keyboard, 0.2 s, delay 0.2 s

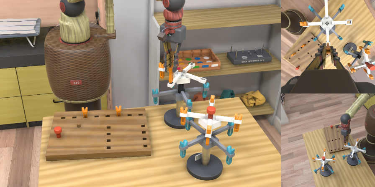R 124 731 1347, 2 100 2, 85 0 -53, 13. Camera 1059, 0 54 84, 100 0 0

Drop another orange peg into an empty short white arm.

> f6 x4
